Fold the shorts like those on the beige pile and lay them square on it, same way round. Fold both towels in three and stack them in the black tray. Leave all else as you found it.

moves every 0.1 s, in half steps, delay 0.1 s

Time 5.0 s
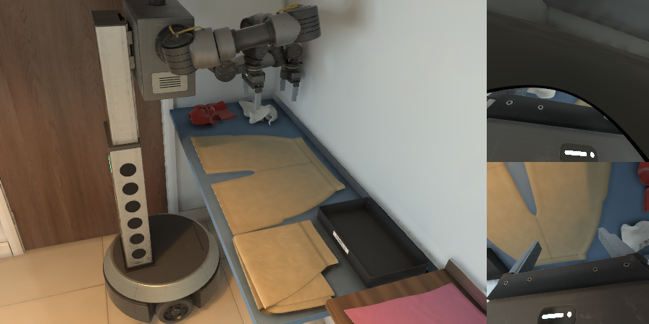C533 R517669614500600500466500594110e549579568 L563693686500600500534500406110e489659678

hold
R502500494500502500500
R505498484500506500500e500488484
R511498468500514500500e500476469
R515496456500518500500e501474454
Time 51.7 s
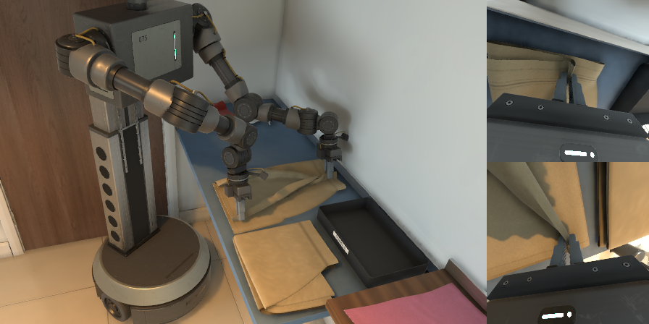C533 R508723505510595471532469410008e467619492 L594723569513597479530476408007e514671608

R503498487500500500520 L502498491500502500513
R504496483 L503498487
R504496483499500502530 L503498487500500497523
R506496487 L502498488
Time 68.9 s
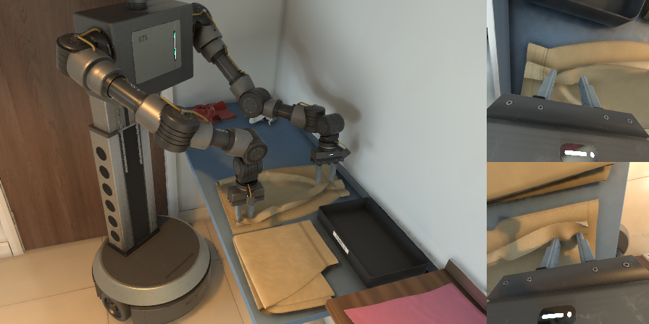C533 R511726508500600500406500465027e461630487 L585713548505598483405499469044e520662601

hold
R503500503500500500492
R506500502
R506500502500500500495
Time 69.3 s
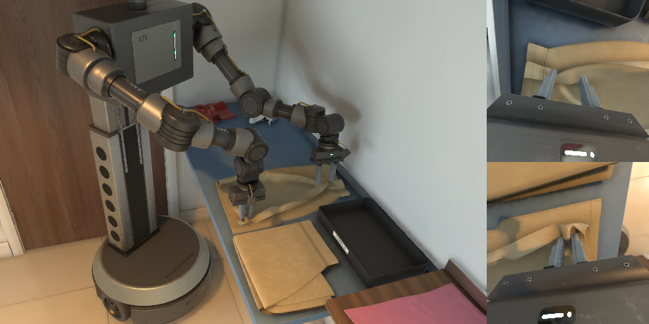C533 R512726509500600500406500465014e462630488 L585713548505598483405499469044e520662601

R504500501
R504500501500500500496
R504500501
R504500501500500500495
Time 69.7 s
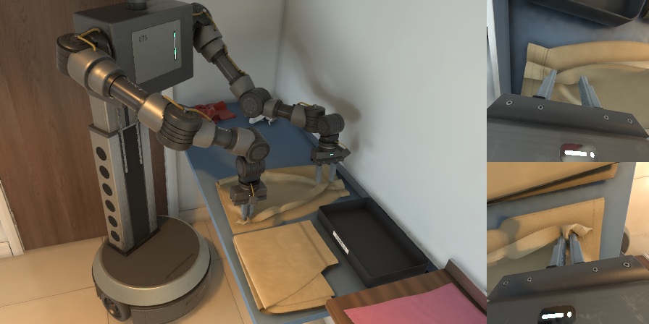C533 R513726509500600500406500465009e462630490 L585713548505598483405499469044e520662601

R506500502500500500495
hold
R503500503
hold
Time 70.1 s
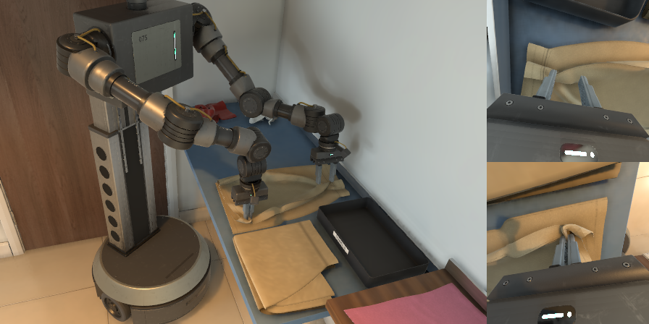C533 R514726509500600500406500465002e463630491 L585713548505598483405499469044e520662601

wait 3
L500504500500502500500
L499508502
L500512503503504500500
L500516503503506500500
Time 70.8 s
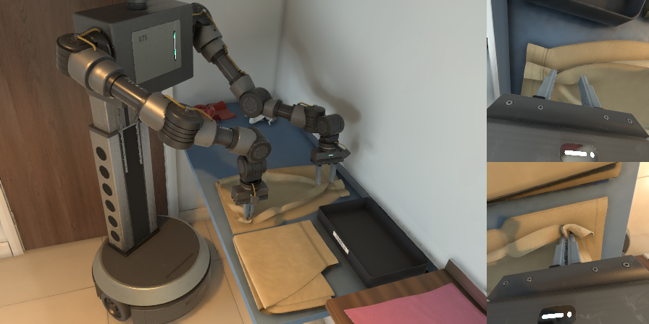C533 R514726509500600500406500465002e463630491 L585714548505598483405499470044e520662601

L500518503503508500500
L497522503503508500500
L499522504503508500500
L500518503502508501500
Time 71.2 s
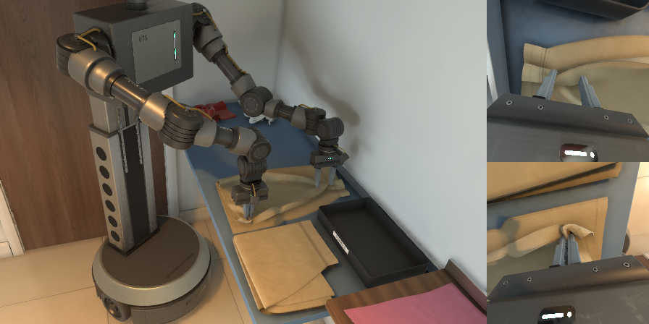C533 R514726509500600500406500465002e463630491 L585718548504599485403500475044e521662602

L502514501502506501500
L499510502502504501500
hold
hold
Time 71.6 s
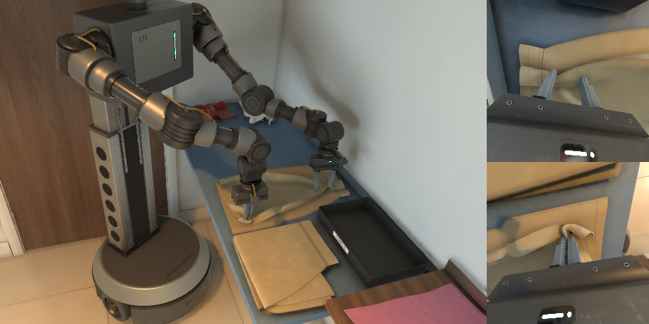C533 R514726509500600500406500465002e463630491 L585721549503599486402500479044e523660602

hold
hold
L500502500
hold
L500504500
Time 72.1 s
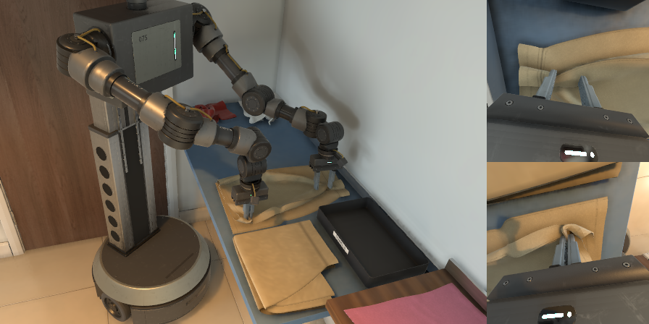C533 R514726509500600500406500465002e463630491 L584722549503599486402500479044e523661602

hold
L500504500
hold
L500504500
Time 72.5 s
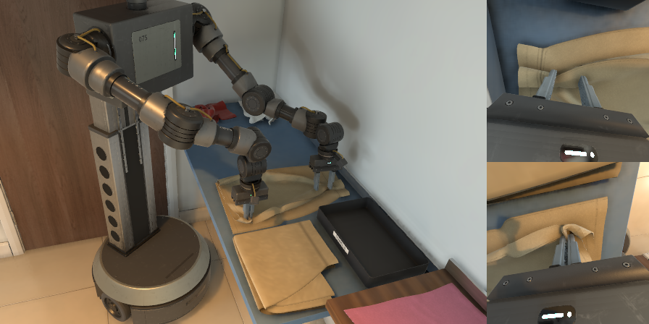C533 R514726509500600500406500465002e463630491 L584722549503599486402500479044e523660602

L500504500
L500504500
L500504500
L500504500
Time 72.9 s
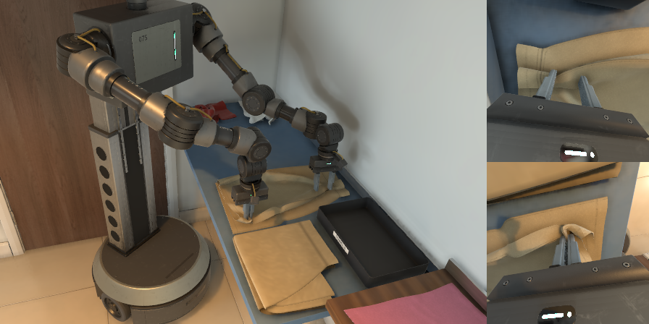C533 R514726509500600500406500465002e463630491 L585723549503599486402500479044e523660602

L500504500
L500504500
L500504500
L500504500
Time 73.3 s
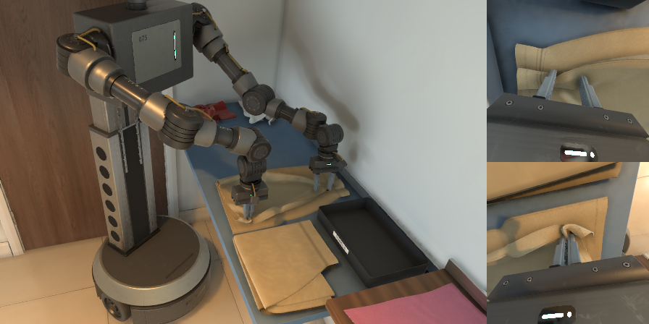C533 R514726509500600500406500465002e463630491 L585724549503599486402500479044e523660602

L500500500
L500498500
hold
hold
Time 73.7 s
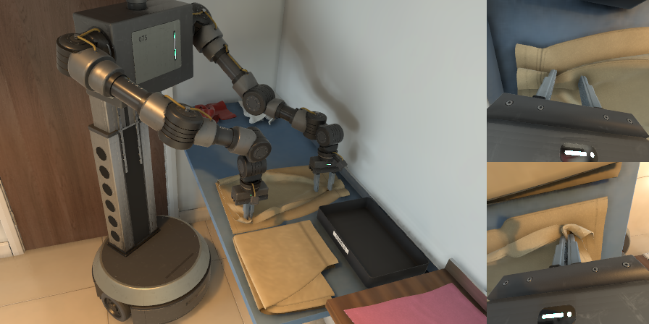C533 R514726509500600500406500465002e463630491 L585724549503599486402500479044e523660602

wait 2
L498500499500500500494
L498500499500500500490
L497500500
L497500500501500498490
hold
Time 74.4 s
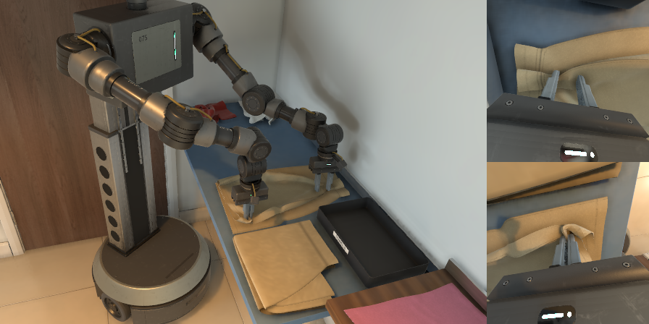C533 R514726509500600500406500465002e463630491 L584724549503599486402500479027e523660602

L498500499500500500494
L498500499
L497500500500500500495
L497500500
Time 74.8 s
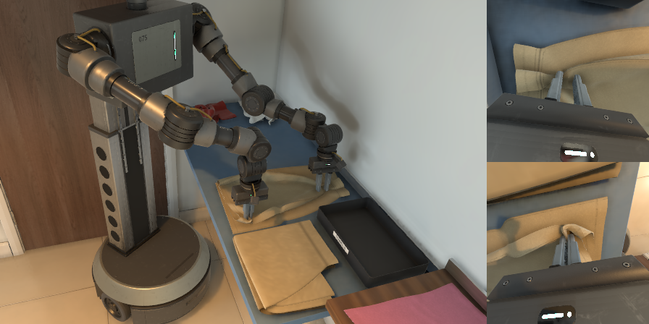C533 R514726509500600500406500465002e463630491 L584724548503599487402500479016e522661602

L496500499500500500494
hold
L497500500500500500497
L497500500
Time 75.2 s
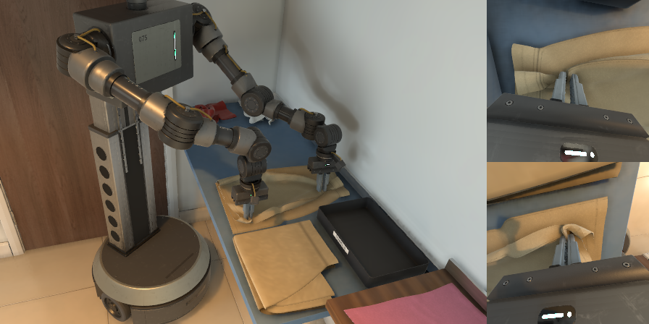C533 R514726509500600500406500465002e463630491 L583724548503599487402500479005e522661602

L497500500500500500495
hold
L498502499
L498502499
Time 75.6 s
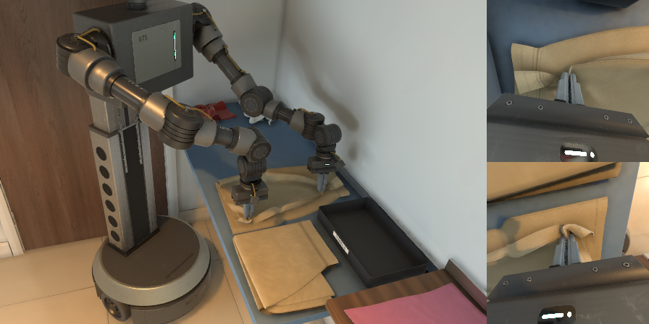C533 R514726509500600500406500465002e463630491 L583723548503599486402500479002e521662602

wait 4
R500496500 L500496500
R500490500 L500490500
R500482500 L498482499497500500500
R498478499 L498476499
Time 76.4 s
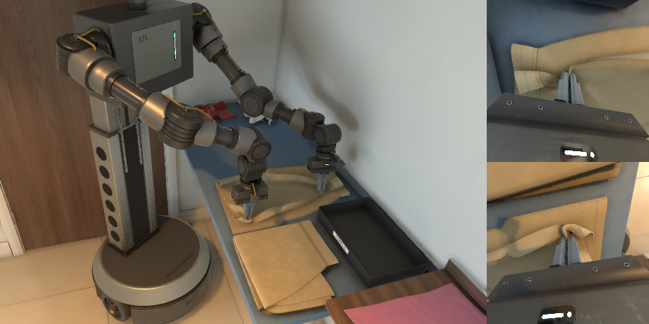C533 R514725509500600500406500465002e463629491 L583723548503599487402500479002e521662602

R500472497 L500470497496500499500
R501468496 L501466496496500499500
R502466494 L501464493494500501500
R499466494 L502464491494500501500
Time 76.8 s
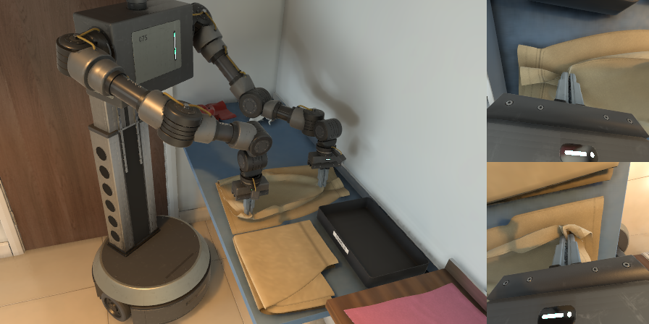C533 R515720509500600500406500465002e463626489 L583717548504599484402500479002e520663602

R502466491 L503464490496500499500
R503468490 L504466485496500499500
R504470485e505472494 L505470481
R505474481e505464494 L506474477497500500500
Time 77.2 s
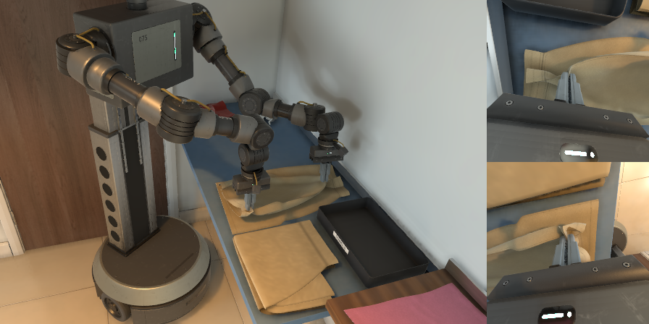C533 R515713508500600500406500465002e463622486 L583710546504598481402500479002e519662600

R506480477e508468496 L507482472497500497500
R506490477e503478497 L508490471497500497500
R506504477e504492501 L509506474
R506516479e503500505 L508518478
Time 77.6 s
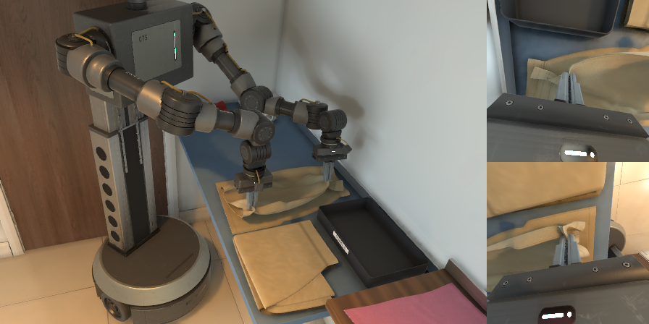C533 R516709504500600500406500465002e464616485 L585707540505598479402500479002e521658597

R505524484 L504530483
R504526485 L503532487
R502530488 L503532490
R500530490 L502532491
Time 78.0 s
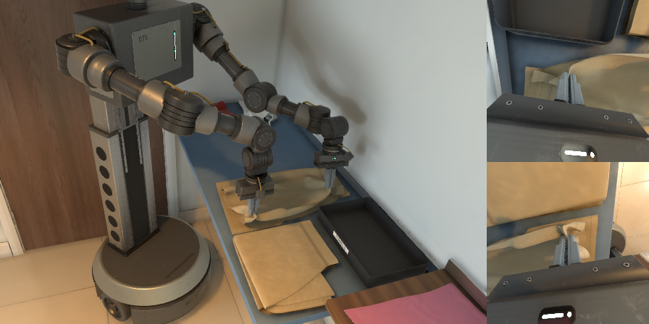C533 R517713500500600500406500465002e464617487 L586712536504598479402500479002e524654596

R501530493 L502528491
R501526493 L501526496
R501520496 L501518498
R500514500 L501512498
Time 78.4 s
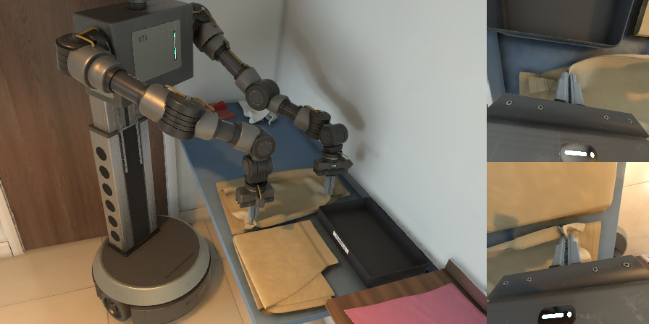C533 R518719498500600500406500465002e464621489 L586718535505598479402500479002e526651595

R500506500 L500506500
R500502500 L500502500
hold
hold
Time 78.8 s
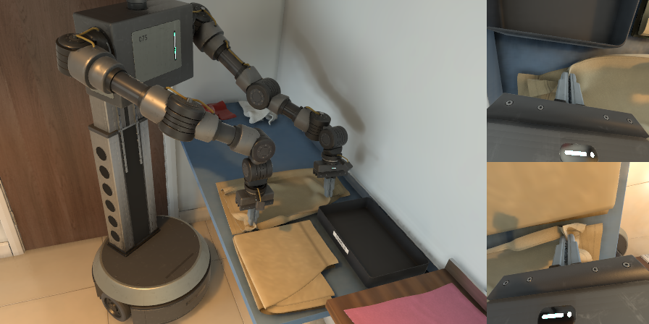C533 R518721498500600500406500465002e464623489 L586720535505598478402500479002e526650595

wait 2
Le510490503
Le519480505
L500500500e525470505
L498500499499502502500e524464502
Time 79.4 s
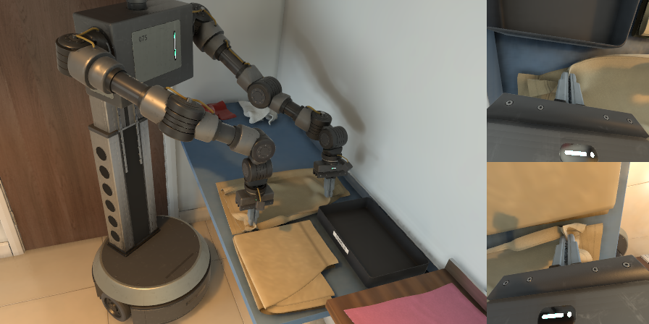C533 R518721498500600500406500465002e465623489 L587720535505598479402501479002e528649596

Le524458496
Le522452492
Le519446487
Le515444481
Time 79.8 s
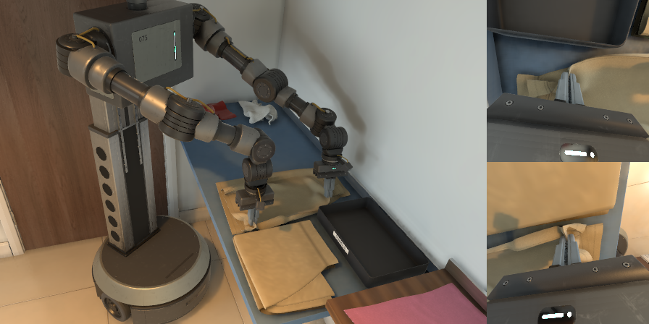C533 R518721498500600500406500465002e464623489 L586720535505597478402500480002e532641595

R499498502 L499496502e511446480
R498490506 L500492503498498499500e509460486
R496482512 L499486507497498497500e508474496
R493478518 L497482513496498499500e509486505
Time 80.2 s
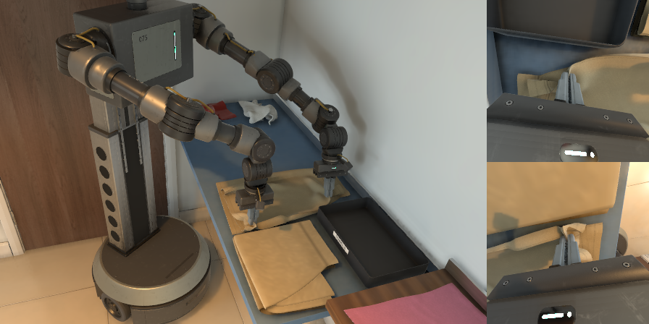C533 R517721498500600500406500465002e464622489 L586719535505597478402500479002e535631592

R491476521 L497476513496498499500e509490508
R491474524 L503470515494496498500e512496517
R491472524 L503468513494496498500e523510545
R491470526 L483480525496498505500e536518573
